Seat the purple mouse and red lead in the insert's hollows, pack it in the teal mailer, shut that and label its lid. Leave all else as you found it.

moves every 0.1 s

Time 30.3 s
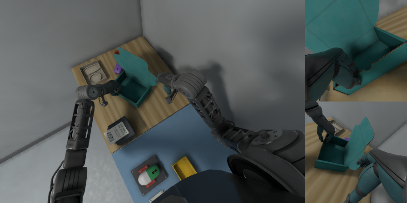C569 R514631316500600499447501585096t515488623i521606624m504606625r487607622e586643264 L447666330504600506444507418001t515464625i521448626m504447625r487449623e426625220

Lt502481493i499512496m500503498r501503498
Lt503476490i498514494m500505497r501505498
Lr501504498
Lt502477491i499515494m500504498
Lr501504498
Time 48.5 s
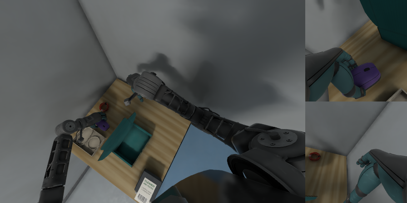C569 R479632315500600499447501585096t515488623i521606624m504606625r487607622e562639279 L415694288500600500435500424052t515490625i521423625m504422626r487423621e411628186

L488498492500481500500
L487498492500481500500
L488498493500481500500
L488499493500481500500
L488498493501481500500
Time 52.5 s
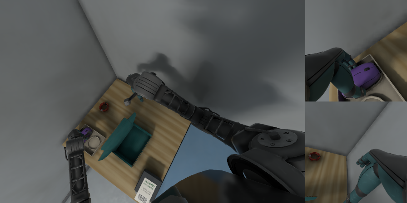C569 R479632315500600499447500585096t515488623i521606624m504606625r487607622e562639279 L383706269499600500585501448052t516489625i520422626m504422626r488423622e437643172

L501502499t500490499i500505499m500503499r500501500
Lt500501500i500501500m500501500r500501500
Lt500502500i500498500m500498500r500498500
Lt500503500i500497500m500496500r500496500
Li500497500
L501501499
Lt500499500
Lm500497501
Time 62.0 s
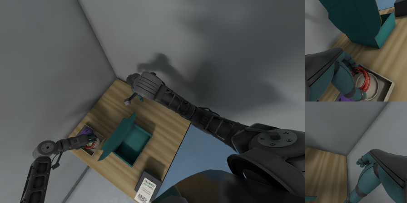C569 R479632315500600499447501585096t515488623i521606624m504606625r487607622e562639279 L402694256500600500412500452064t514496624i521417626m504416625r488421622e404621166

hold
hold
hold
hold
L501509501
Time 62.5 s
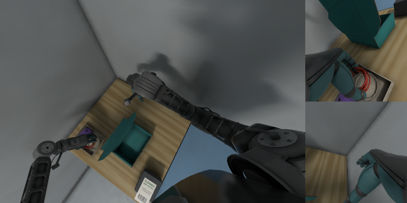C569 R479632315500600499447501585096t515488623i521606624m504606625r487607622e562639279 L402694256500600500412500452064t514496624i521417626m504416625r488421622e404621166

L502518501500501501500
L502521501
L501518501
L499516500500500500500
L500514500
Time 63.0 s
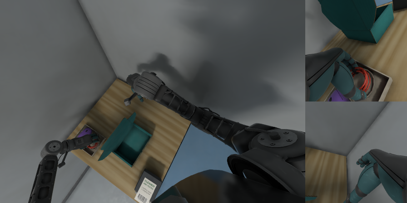C569 R479632315500600499447500585096t515488623i521606624m504606625r487607622e562639279 L403704257500600500412500453064t514496624i521417626m504416625r488421622e407624170

L500511500
L500509500
hold
hold
hold
L499502499t500493500i500504500m500502500
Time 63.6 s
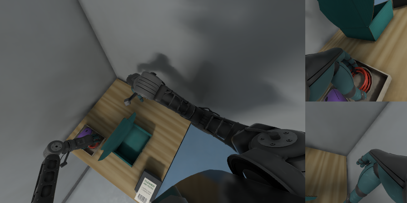C569 R479632315500600499447501585096t515488623i521606624m504606625r487607622e563639279 L403707257500600500412500453064t514496624i521418626m504416625r488421622e408625171

L498502499t500499500i500501500m500501500r500501500
L498501499t500502500i500498500m500498500r500498500
Lt500504500i500496500m500496500r500496500
Lr500496500
Lt500501500
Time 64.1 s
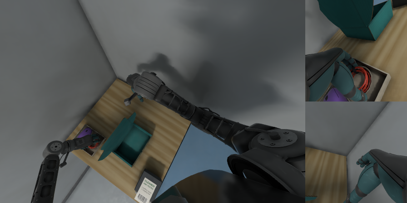C569 R479632315500600499447501585096t515488623i521606624m504606625r487607622e563639279 L402707256500600500412500453071t514500624i521414626m504413625r488418622e408625171

Lt500498500
hold
L500499500m500498501
L501489500
L501478500t501493500i500505500m500506501r500506500
L499472499500499500500t501487500i500511500m500512500r500512500
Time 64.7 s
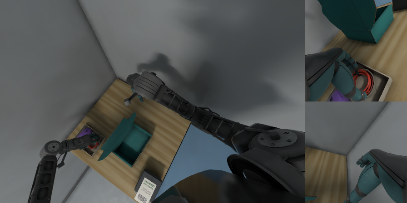C569 R479632315500600499447501585096t515488623i521606624m504606625r487607622e562639279 L402701256500600500412500453064t515495624i521416626m504415626r488420622e407624169

L496474498501497498500t500487500i500511500m500512500r500512500
L493482495504494496500t500488500i500512500m500513500r500511500
L489491492506490493500t500489500i500511500m500512500r500506500
L486496489507487492500t500490500i500506500m500506500
L485497489508486491500t500501500
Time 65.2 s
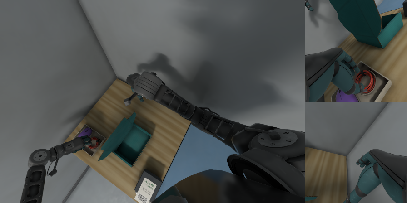C569 R479632315500600499447501585096t515488623i521606624m504606625r487607622e562639279 L398694253509599509421513440030t515477624i521432626m504432626r488433622e406621161

L485498489509486492500t500496499i500505499m500503499
L485498489509486492500t500496500i500502500m500502500
L485498489508486491500t500495500m500502500
L485498489508486491500t500499500
L486498490508487492500t500497499i500503499m500502499e508502487
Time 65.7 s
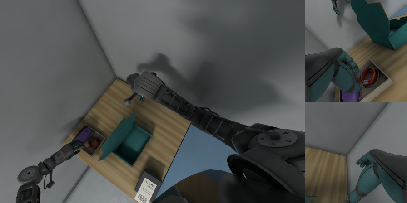C569 R479632315500600499447501585096t515488623i521606624m504606625r487607622e563639279 L390693248520594528442534426025t515474624i521434626m504433626r488433622e410622152

L488500490507488493500t500499500i500500499m500500499
L491506493505492495500
L496513496503495497500i500498501
L499510500i500499501m500500501
L500504500
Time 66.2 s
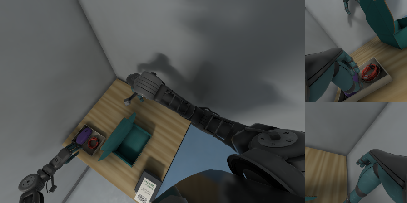C569 R479632315500600499447501585096t515488623i521606624m504606625r487607622e562639279 L387696246522590536453543423024t515473624i521433626m504434625r488433622e414625151

hold
hold
L500511500
L500521500
L500523500
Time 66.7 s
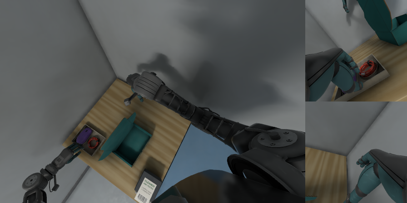C569 R479632315500600499447500585096t515488623i521606624m504606625r487607622e562639279 L387701246522591536452543423024t515473624i521433626m504434626r488433622e415626153

L500519500
L499518499
L500517500
L500511500
hold
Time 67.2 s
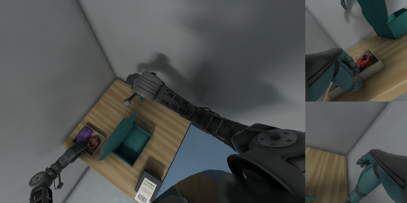C569 R479632315500600499447500585096t515488623i521606624m504606625r487607622e562639279 L387708246522590536452543423021t516470624i521433626m504434626r488433622e416629159

Lt499502501
Lt499499501i500506500m500506500r500506500
hold
Lt499498501i500506500m500506500r500506500
Lt499497501i500507500m500506500r500506500
Lt500497501i500506500m500506500r500506500
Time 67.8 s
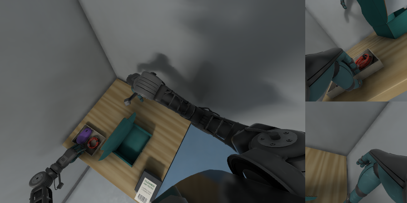C569 R479632315500600499447501585096t515488623i521606624m504606625r487607622e562639279 L387708246522591536452542423010t515466624i521440626m504441626r488440622e416629159

Lt500496500i500507499m500506499r500506500
Lt500495500i500507500m500506500
Lt500495500r500500499
Lt500494498i499503498m500502499r500503499
Lt502482492i498511494m500504496r500504498
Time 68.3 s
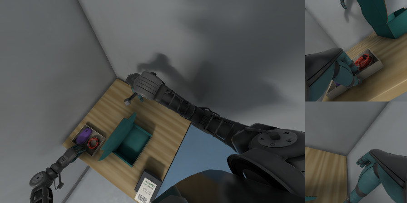C569 R479632315500600499447500585096t515488623i521606624m504606625r487607622e562639279 L387708246522591536452542423001t515462625i521446626m504447627r487444622e416629159

Lt503471485i498517491m501508494r501505498
Lt504469483i499518491m501510494r501506498
Lt504470485r501505498
Li499519490
Lt504472486i500520491
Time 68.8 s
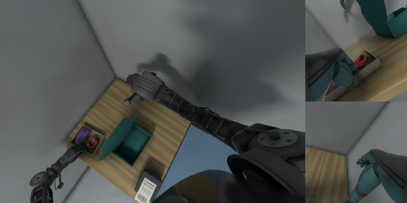C569 R479632315500600499447501585096t515488623i521606624m504606625r487607622e562639279 L387709246522591536452542423000t516459623i520446625m505447625r488447621e416630159

hold
hold
L500492500
L500485499
L498482495
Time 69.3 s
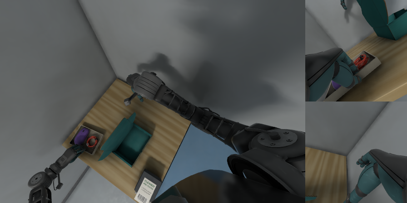C569 R479632315500600499447501585096t515488623i521606624m504606625r487607622e562639279 L387706246522591536452542423000t516459623i520446626m505448624r488448621e416629157

L497483489
L495485479e497488478
L495487471t502472486i499521490m500508496r500501500
L494489470
L495491476
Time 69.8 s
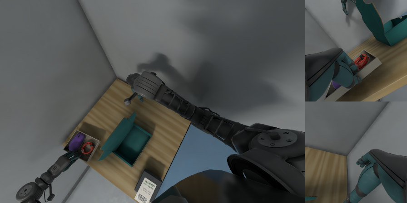C569 R479632315500600499447501585096t515488623i521606624m504606625r487607622e562639279 L385699235522591536452542423000t516459623i521446626m505447625r488448621e415623146

L497495487
Lr500503499
hold
hold
hold
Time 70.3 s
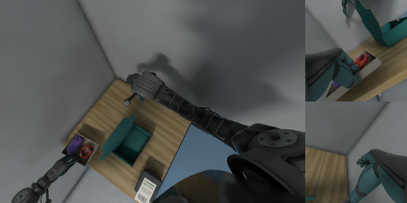C569 R479632315500600499447501585096t515488623i521606624m504606625r487607622e562639279 L384697231522591536452542423000t516459623i522447626m505447625r487448622e415622144

B499500501
B493497505
Lt501472486r501504499 B483491514
B470485524
B458480533
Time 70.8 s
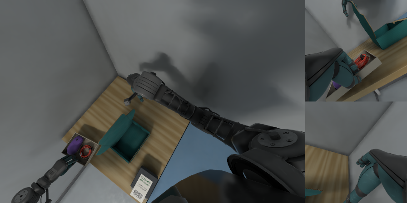C569 R479632315500600499447500585096t515488623i521606624m504606625r487607622e561639280 L384697232522591536452542423000t516459623i522447626m505448625r488448622e412622146

B449477539
B443475544
B440476546
B440478546
B443482543
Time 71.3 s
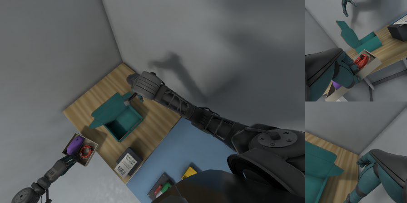C569 R479632315500600499447501585096t515488623i521606624m504606625r487607622e561639281 L384698231522591536453542423000t516459623i522447626m505448625r488448622e412622148

L499499501 B450486538
B459490531
B471493522
B485497511
hold
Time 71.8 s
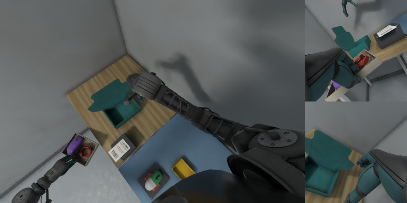C569 R480632315500600499447501585096t515488623i521606624m504606625r487607622e562639280 L385698231522591536453542423000t516459623i522447626m505448625r488448622e415622144

Lt500472486i497521489r501505498
hold
hold
hold
hold
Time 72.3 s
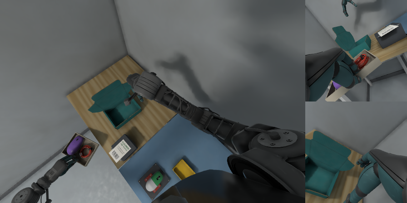C569 R479632315500600499447501585096t515488623i521606624m504606625r487607622e562639279 L384698231522591536452542423000t516460623i522447625m505448625r488449622e415622144

hold
hold
L508491509498498501500
L517483519495495502500
L524476527494493503500
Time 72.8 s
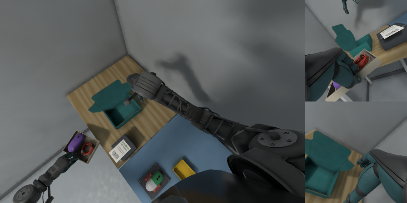C569 R479632315500600499447501585096t515488623i521606624m504606625r487607622e562639279 L388693236519593532455537419000t516460623i522447625m505448625r488449622e415620141

L527475528494492504500
L530474529494491504500
L532476528494490503500e484477493
L533479527495489502500
L533481525496488501500
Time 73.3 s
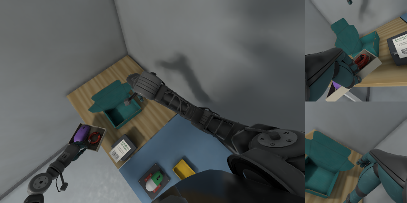C569 R479632315500600499447501585096t515488623i521606624m504606625r487607622e562639279 L404682250508597523468524408000t516460623i522447625m505448625r488449622e409609136

L534484522497488501500
L535487519498488500500e507511502
L536490518499487500500e531536499
L540493518499484500500e551551500
L542494519499482500500
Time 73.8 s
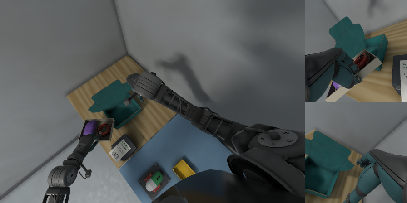C569 R479632315500600499447501585096t515488623i521606624m504606625r487607622e562639279 L423676260503598520492520402000t516460623i522447625m505448625r488449622e417619137

L542495520500481501500
L541496521500482501500
L540497524500482501500
L537498528499483501500
L536499532499484501500e557523538
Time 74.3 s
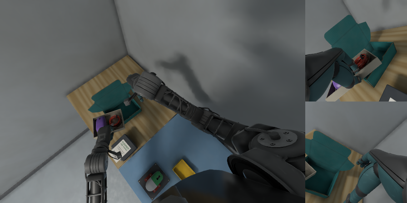C569 R479632315500600499447501585096t515488623i521606624m504606625r487607622e562639279 L443675272496598518523519405000t516460623i522447625m505448625r488449622e453641148

L533500535500485501500e534516539
L530502536500486501500e513511540
L527502538500487501500e499508544
L525503540500488501500e492506548
L522503538500489501500e490504548
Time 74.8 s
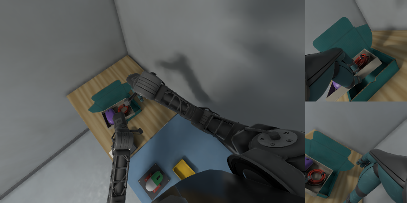C569 R479632315500600499447500585096t515488623i521606624m504606625r487607622e562639279 L458676292491598516545518413000t516460623i522447625m505448625r488449622e460647170

L517503532500491501500t499473487i497521489r501506497e493501542
L512502524500493501500e497499532
L506501512e499499517
L502500503
hold
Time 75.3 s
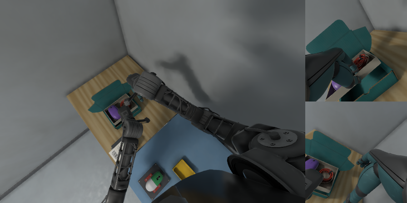C569 R479632315500600499447501585096t515488623i521606624m504606625r487607622e562639279 L463677300489598515552518417000t516460623i520447625m505448625r488449622e459647184

Li499522489r500504498
hold
hold
L499499501
hold
hold
